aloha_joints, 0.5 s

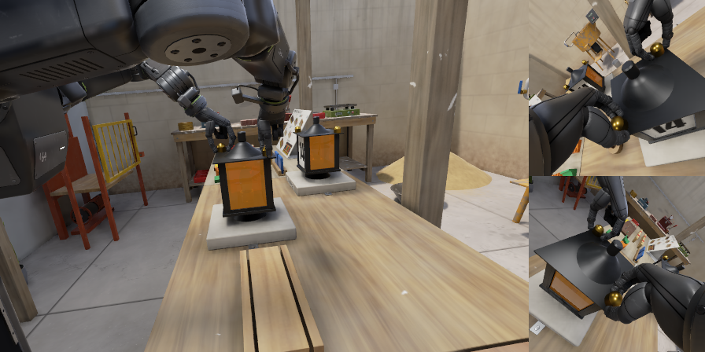R joints 101 33 -103 89 115 -50 -26, 549 -40 221, -1 -2 -100, 27 96 -2, 22, tips 13 22 105, 20 57 105, 6 56 105, -8 33 55, -18 33 49. L joints 117 41 -117 127 63 -68 92, 474 105 220, -1 -1 -100, -100 3 1, 23, tips 13 -22 105, 20 -57 105, 5 -57 105, -8 -34 56, -18 -33 49. Torso joints 695. Base. Camera 291 -609 339, 38 88 -28, 91 -41 -8
[2.043, 0.710, -2.042, 2.216, 1.097, -1.178, 1.609, 0.29, 0.013, -0.022, 0.105, 0.020, -0.057, 0.105, 0.005, -0.057, 0.105, -0.008, -0.034, 0.056, -0.018, -0.033, 0.049, 1.764, 0.570, -1.803, 1.545, 2.004, -0.866, -0.461, 0.27, 0.013, 0.022, 0.105, 0.020, 0.057, 0.105, 0.006, 0.056, 0.105, -0.008, 0.033, 0.055, -0.018, 0.033, 0.049, 0.695, 0.000, 0.000, 0.000]

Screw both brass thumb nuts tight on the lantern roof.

[2.181, 0.463, -2.174, 2.148, 1.279, -1.336, 2.133, 0.22, 0.013, -0.022, 0.105, 0.020, -0.049, 0.105, 0.005, -0.056, 0.105, -0.008, -0.034, 0.055, -0.018, -0.033, 0.050, 1.645, 0.469, -1.647, 1.283, 2.214, -1.206, -1.099, 0.04, 0.014, 0.036, 0.100, 0.019, 0.051, 0.103, 0.005, 0.049, 0.102, -0.008, 0.034, 0.053, -0.018, 0.033, 0.048, 0.694, 0.000, 0.000, 0.000]
